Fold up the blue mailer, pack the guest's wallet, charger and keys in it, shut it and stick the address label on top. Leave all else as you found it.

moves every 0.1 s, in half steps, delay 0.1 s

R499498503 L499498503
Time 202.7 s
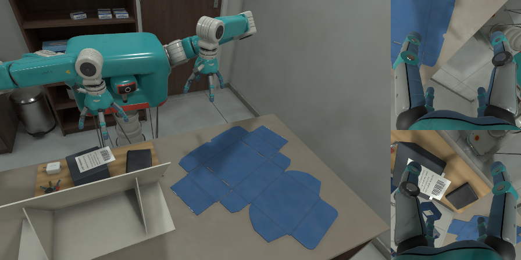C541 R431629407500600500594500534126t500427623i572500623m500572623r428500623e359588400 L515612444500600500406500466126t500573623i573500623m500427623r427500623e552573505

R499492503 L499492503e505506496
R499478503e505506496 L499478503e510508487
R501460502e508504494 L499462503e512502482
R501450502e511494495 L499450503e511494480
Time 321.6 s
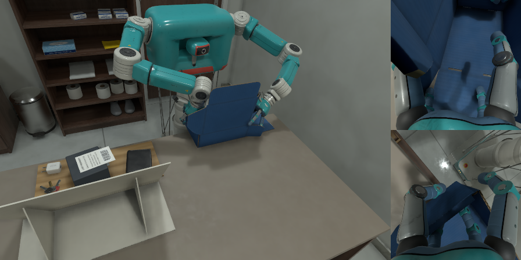C541 R504663459483594528584499554022t500470624i553500623m500505621r485500623e443597454 L566661459433561458426443537126t500573623i574500622m500426623r431500624e627617548

Li501500499
Li501500499r489500495
hold
L497526508
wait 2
Ri493500500m500496498
hold
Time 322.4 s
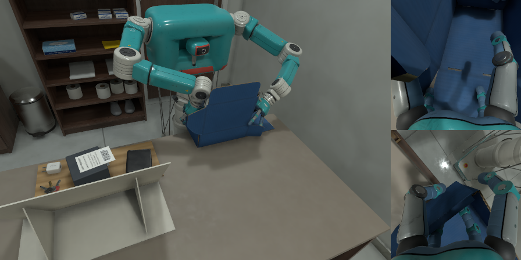C541 R504663459483594528584499555022t500470624i553500623m500505621r485500623e443597454 L566661459433561458426444537126t500573623i576500621m500426623r432500624e627617548

Ri493500500
Ri493500500
Ri494500500
Ri494500500
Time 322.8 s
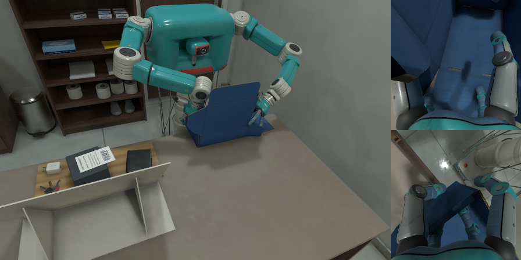C541 R504663459483594528584499555018t500470624i545500623m500502619r485500623e443597454 L566661459433561458426444537126t500573623i576500621m500426623r432500624e627617548

Ri495500500
Ri495500500
Ri495500500
Ri495500500
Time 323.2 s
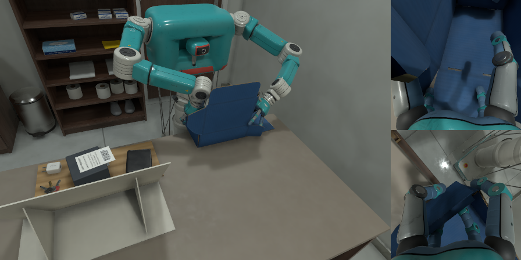C541 R504663459483594528584499555018t500470624i538500623m500502619r485500623e443597454 L566661459433561458426444537126t500573623i576500621m500426623r432500624e627617548

Ri495500500
Ri495500500
Ri489500500
R500504500503500501500i489500499
R500510500
R500508500503500501500
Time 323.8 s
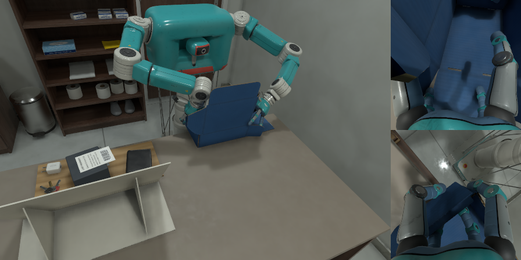C541 R504664459483594529584498555018t500470623i532500624m500502619r485500623e443597454 L566661459433561458426444537126t500573623i576500621m500426623r432500624e627617548

hold
Rm500499499
Rm500498499
Li494500503
Rm500497499 Li491500503
Rm500497498
hold
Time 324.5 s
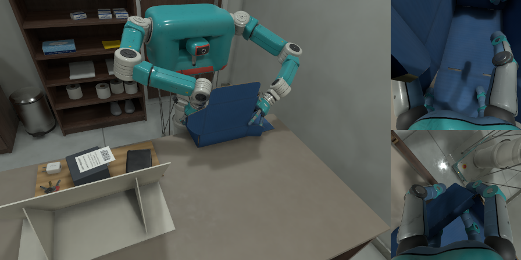C541 R504665460483594530584498555017t500470623i531500624m500501619r485500623e443598454 L566661459433561458426444537126t500573623i575500621m500426623r432500624e627617548

hold
Rm500498498
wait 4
Ri495500499m500500501
Ri493500498
Ri490500497
Ri489500496
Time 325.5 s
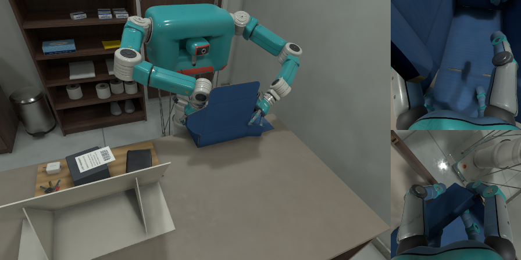C541 R504665460483594530584498555018t500470623i531500624m500501619r485500623e443598454 L566661459433561458426444537126t500573623i573500622m500426623r431500624e627617548

Ri488500496
Ri488500496m500499499
hold
hold
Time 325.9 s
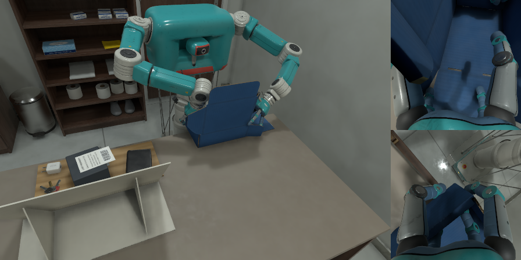C541 R503665460483594530584498555018t500470623i527500622m500501619r485500623e443598454 L566661459433561458426444537126t500573623i572500622m500426623r432500624e627617548

hold
L497522508
L497518508
hold
hold
Li493500502
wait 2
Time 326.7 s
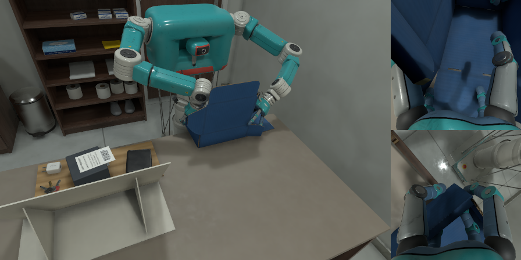C541 R503665459482594530584498555018t500470623i525500622m500501619r485500623e443598454 L566661459433561458426444537126t500573623i572500622m500426623r432500624e628617549

hold
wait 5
R502504499
R502510499e504500500
R502514499
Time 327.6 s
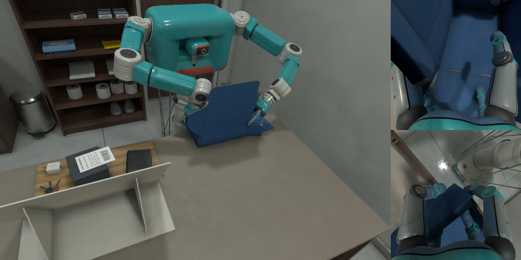C541 R503665459483594530584498555018t500470623i525500622m500501619r485500623e443598454 L566661459433561458426444537126t500573623i571500622m500426623r432500624e628617549

R499516498501500502500
R499516498i505500502
R499516498i509500503
R499516498i511500503
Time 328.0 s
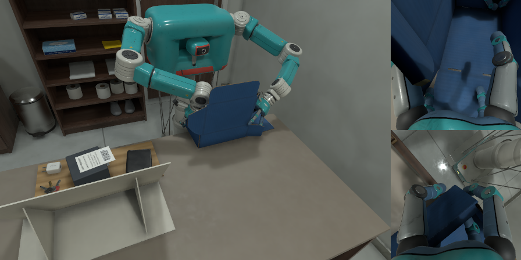C541 R503668459482593531584498555017t500470623i525500622m500501619r485500623e444599455 L566661459433561458426444537126t500573623i571500622m500426623r431500624e628617549

R498514501503500501500i510500502
Ri504500501
Ri496500499
Ri495500499m500499499
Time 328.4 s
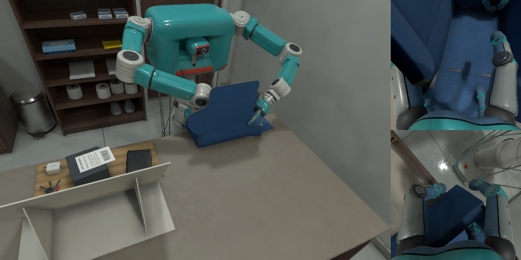C541 R504670459482594530584499555017t500470623i537500625m500501619r485500623e444600455 L566661459433561458426444537126t500573623i571500622m500426623r432500624e628618549

hold
hold
R496516502i499500500
R496520502
R496520502m500498500
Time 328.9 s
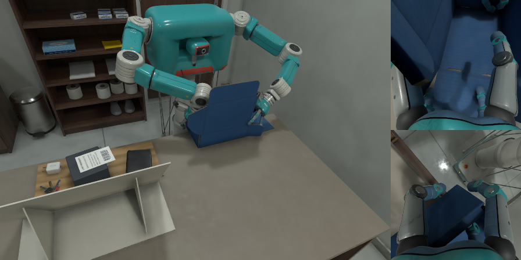C541 R504670459482594529584499555017t500470624i533500624m500501618r485500623e444600455 L566661459433561458426444537126t500573623i571500622m500426623r432500624e628618549

hold
Rm500499500
hold
R494520502m500501500
R494524502
R492528501m500501499
R492532501
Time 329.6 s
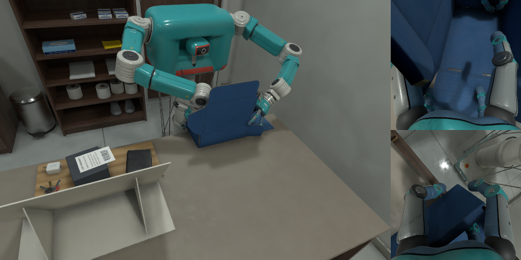C541 R504670459483594528584499555017t500470624i534500624m500501619r485500623e444600455 L566661460433561458426444537126t500573623i571500622m500426623r432500624e627618549

R490534502
R490534502r499500500
R490534502511502504500m500500501r498500501
Rr496500501
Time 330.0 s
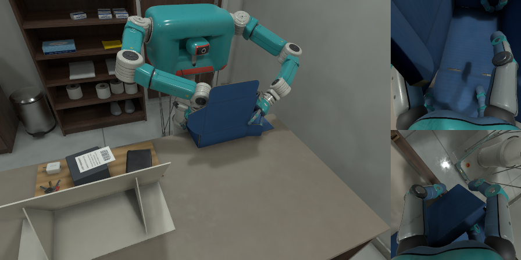C541 R504670459483595527584499555018t500470624i535500624m500501618r486500623e444600455 L566661460433560457426444537126t500573623i571500622m500426623r432500624e627618549

Rr495500501
R488532503r494500502
R488524503515502504500r494500503
R488518503518502505500
R489510505518502505500r501500501
R489506505518500505500r502500500
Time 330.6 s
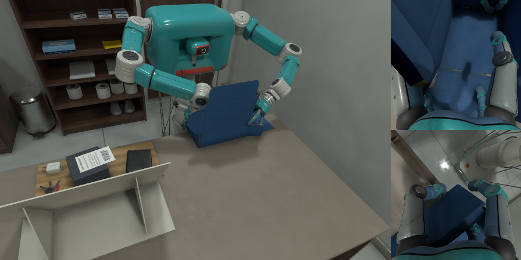C541 R504670459482594529584499554018t500470624i534500624m500501619r484500623e444600455 L566661460433561457426444537126t500573623i571500622m500426623r432500624e628618549

R490506502r504500499
Rm500498499r502500499
R494510501r500500499
Rm500496498
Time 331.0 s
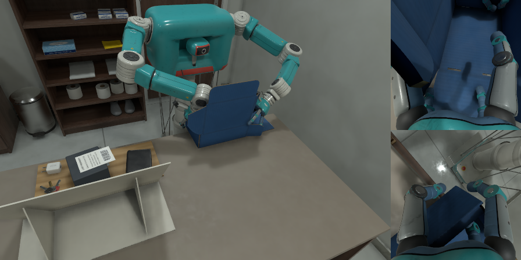C541 R503669459480593533583498555018t500470624i533500624m500502619r486500623e445600455 L566661460433561457426444537126t500573623i571500622m500426623r432500624e628617549

Rm500492494
Rm500489492
Rm500490492
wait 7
R491514500
R491518500
R491522500508502503500
R490528498
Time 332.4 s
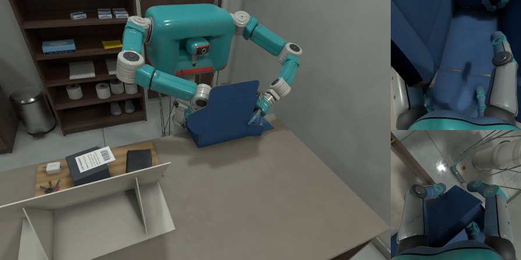C541 R504669460481593532584498555016t500470624i533500624m500499617r485500623e445601455 L566661460433561457426444537126t500573623i571500622m500426623r432500624e628617549

R488532498
R487534499i499500500
hold
hold
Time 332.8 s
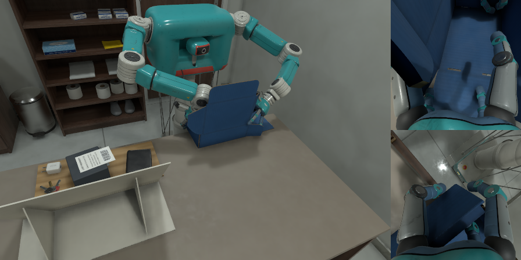C541 R504670460481593531583499556013t500470624i534500624m500496615r486500622e445601455 L566661460433560457426444537126t500573623i571500622m500426623r432500624e627618549

Rr498500502
Rr497500503
Ri510500500r496500503
Ri515500500r494500503
Ri516500500r492500503
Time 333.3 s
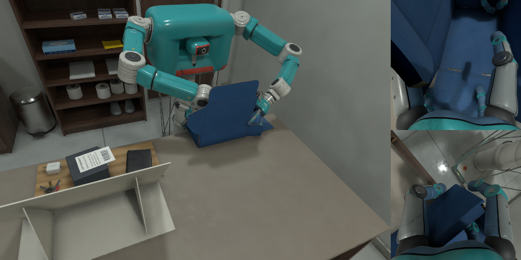C541 R504670460480593531583499556012t500470624i536500624m500496615r487500623e446601455 L566661460433560457426444537126t500573623i571500622m500425623r432500624e627618549

Ri516500499r490500503
Ri508500499r487500504
Ri499500500r485500505
Ri494500501r484500505
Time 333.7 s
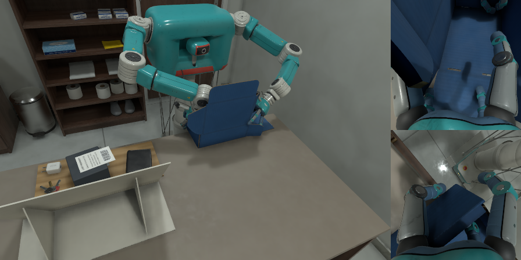C541 R504671460480593531583500556012t500470624i554500624m500496614r487500622e446601455 L566661460433560457426444537126t500573623i571500622m500425623r432500624e627618549

hold
hold
hold
R486522497514498496500
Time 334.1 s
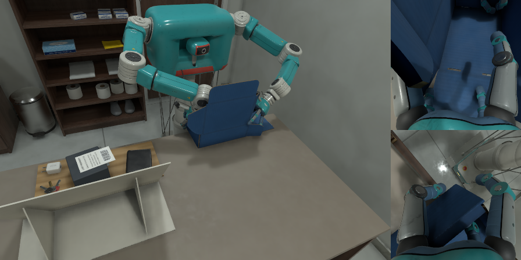C541 R504671460480593531583500556012t500470624i549500625m500496614r487500622e446601455 L566661460433560457426444537126t500573623i571500622m500425623r432500624e627618549

R486518497517492493500
R488514497518488490500
R489510496518486490500
R491506495518486490500
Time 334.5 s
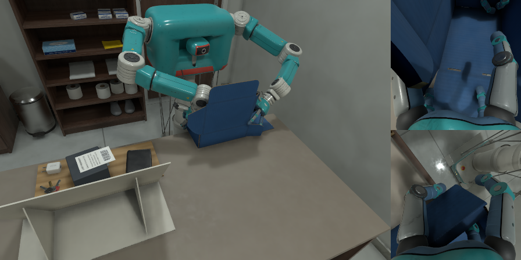C541 R504670460482593532578494562013t500470624i548500625m500496615r485500623e445602455 L566661460433560457426444537126t500573623i571500622m500425623r432500624e628618549

R493502494516488491500
R493504494513492494500e494502501
Re500502500
hold
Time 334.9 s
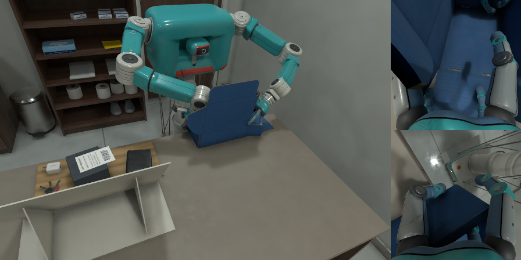C541 R504669460484592536571485569014t500470624i548500625m500497616r482500624e444602455 L566661460433561457426444537126t500573623i571500622m500425623r432500624e628617549

hold
R496498495502502499500
R498490494497502499500
R499484494490502498500i499500500r506500498
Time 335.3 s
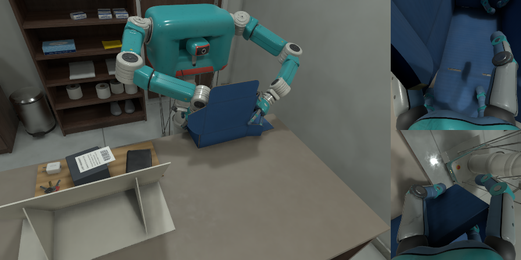C541 R504669459484592536571485569014t500470624i548500625m500497616r479500625e444602455 L566661460433561457426444537126t500573623i571500622m500425623r432500624e628617549

R501480493485498496500r514500495
R502480490479494492500
R504488485473490488500
R504494485476490489500i500500499
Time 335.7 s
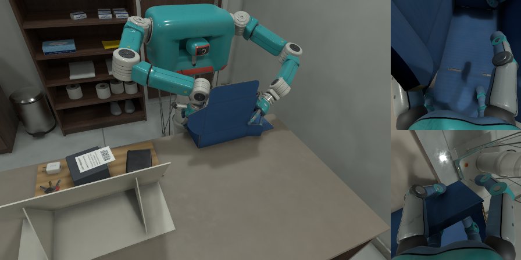C541 R505666457488597523568491573013t500470624i548500625m500497616r489500622e442598454 L566661460433561457426444537126t500573623i571500622m500425623r432500624e628617549

hold
hold
hold
R500498500 L500498500500500500500
hold
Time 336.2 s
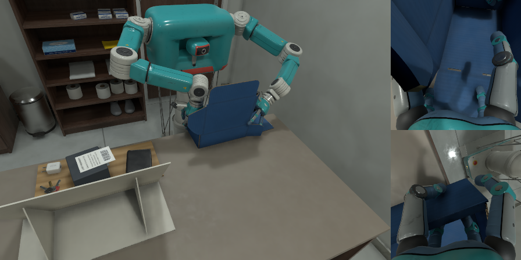C541 R505666456491598515565495576013t500470624i547500624m500496615r490500621e440596454 L566661460433561457426444537126t500573623i571500622m500425623r432500624e628617549

Lr492500497
Lr498499499
Li495500501r499499500
R499498498497498499500 L499504503r500499500
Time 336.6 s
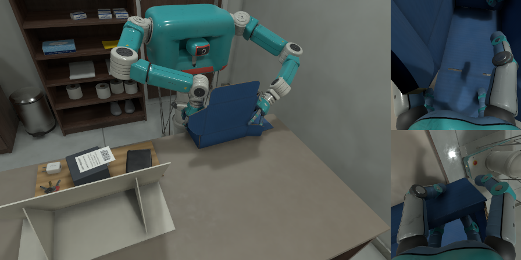C541 R506666456491598515565495576011t500470624i548500624m500494614r490500621e440596454 L566660459433561457426443536126t500573623i569500623m500425622r427500622e628617549

R499496494489494496500 L498510505500504500500r501499500
R500494489479490492500 L497516508r501499500
R503494486474488490500
R505496482472486490500 L498516505r498500499
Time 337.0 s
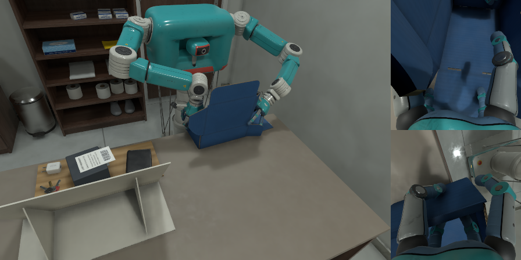C541 R506665454493600507562499579011t500470624i548500624m500494614r490500621e439595454 L566661460433561458426444537126t500573623i570500622m500425622r429500623e628617549

R507496482472484490500t500501499 Lr496500499
R509496481470484491500t500502499i498500501 Lr495500498
R508498479470484491500t500503498i496500501 Lr493500498
R508498479470484491500t500504498i493500501 Lm501497499r492501497
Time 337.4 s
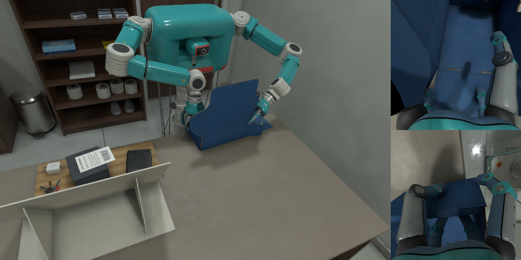C541 R507665450501599485553512584011t500469623i550500624m500494613r491500621e437593454 L566661460433561457426444537126t500573623i570500622m500425623r431500623e628617549

R508496479468484492500i491500501 Lm501496498
R508496477469486494500t500505499i492500500
R508498477469488494500t500505500
R508498477469490494500
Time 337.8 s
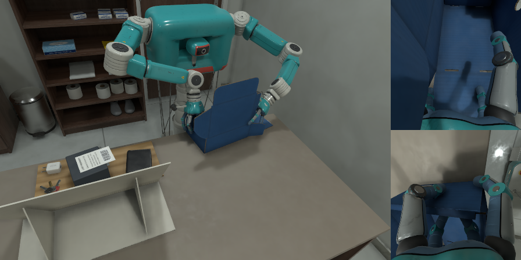C541 R509665445509593464544529585011t500470622i544500625m500495614r490500621e436592454 L566661460433561457426444536126t500573623i570500622m500426623r432500624e628617549

R507498482472492495500
R505500487479492496500t500498500i507500499
Ri512500498
R500504496496498500500t500497499i513500498
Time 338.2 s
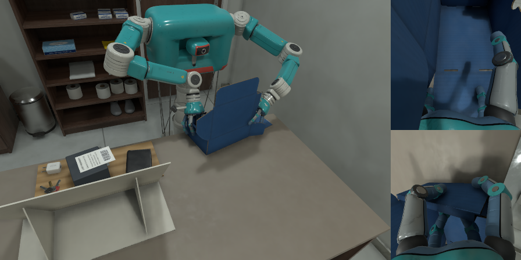C541 R511664441516584448541543581012t500471623i544500624m500496615r490500621e436593454 L566661460433560457426444536126t500573623i570500622m500426623r432500624e628618549

Rt500500498i510500498
Rt500502498i503500500
R497504497501498502500t500505499i494500502
R496502500504494505500
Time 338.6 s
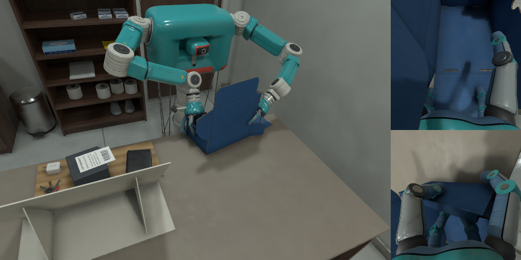C541 R511664441517583447540544580013t500468622i557500622m500495614r490500621e436594454 L566661460433560457426444536126t500573623i570500622m500426623r432500624e628617549

R493500505507490506500t500502501e498486501
R492500508510486509500t500503502i498500501
R492498512514482512500t500505501i501500500
R492496512516480513500t500507501i497500501
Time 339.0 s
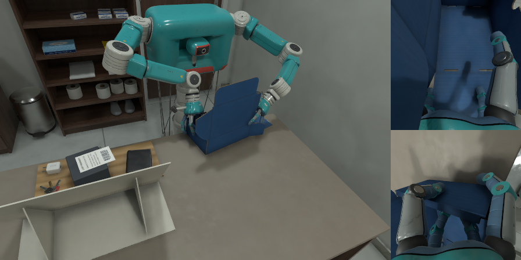C541 R510664442517586452533541585013t500468624i551500624m500495614r490500621e435591454 L566661460433561457426444536126t500573623i570500622m500426623r432500624e628617549

R495494513517482510500t500510498
R497496512517488510500t500512496
R497496514519496509500t500513493i499500500
R499496518518506507500
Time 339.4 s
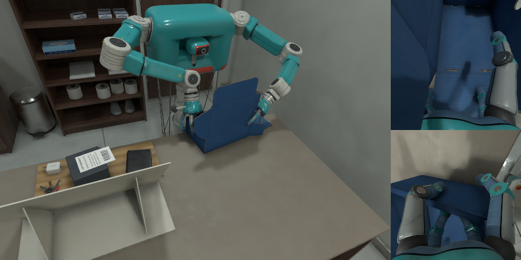C541 R509663444514592464520533592014t500468625i548500625m500496615r490500621e434588454 L566661460433561458426444536126t500573623i569500622m500425622r431500623e628617549

R499496518518514507500
R498496516520516507500 Li495500501
R498496516520516507500 Li495500501
R498496516518516507500
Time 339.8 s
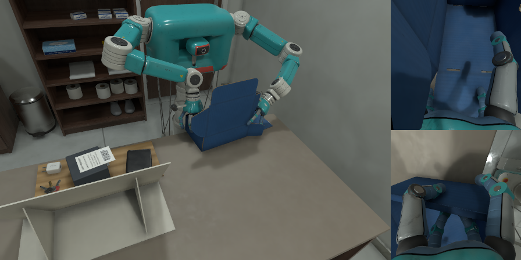C541 R507663447507597476527521594013t500470622i548500625m500497615r490500621e435587454 L566661460433561458426444537126t500573623i567500623m500425622r429500623e628617549

R498496516519516509500
R498496516521518508500 L498516505
R500498515518516507500
R499498513515514504500t500499502
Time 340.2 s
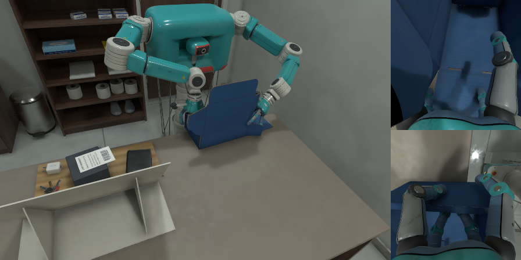C541 R506663451499599490538510592012t500471622i548500625m500497616r490500621e437588454 L566661460433562459426444537126t500573623i566500623m500425622r429500622e628617548

R500498511511510504500t500497503
R501498506506506504500t500497504
R501498502503502501500t500500503
Rt500503501
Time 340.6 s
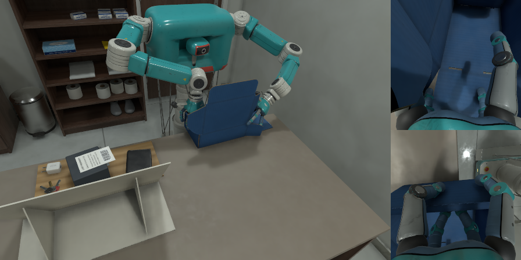C541 R506663453495600498545504589013t500467625i548500625m500494613r491500621e439589454 L565661460433562459426444537126t500573623i565500623m500425622r428500622e627617548

Rt500506498
Rt500507495
hold
Rt500502497
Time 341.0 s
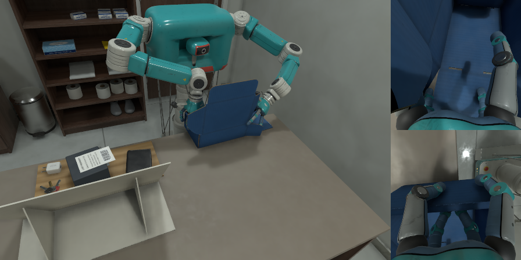C541 R506663453496600498545504589011t500469625i548500625m500494613r491500621e439589454 L565661460433562459426444537126t500573623i565500623m500424622r428500622e627617548

R498496501t500503498
Rt500505498
Rt500507498
Rt500508499
Rt500505499i505500498m500502503r502500502
Rt500500499i506500498m500508507
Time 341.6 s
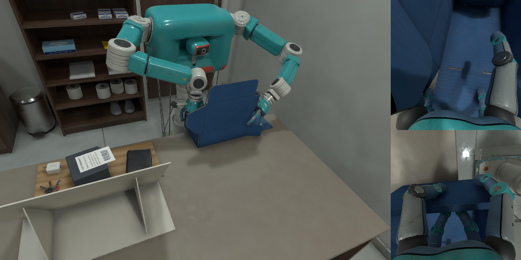C541 R506662453496600498545504589011t500469623i548500625m500494613r491500621e438589454 L565661460433561459426444537126t500573623i565500623m500424622r428500622e627617548

Rt500496498m500511507r501500501
Rt500492498m500514508r501500500
Rt500490498m500508505
Rt500497501i501500500m500503503
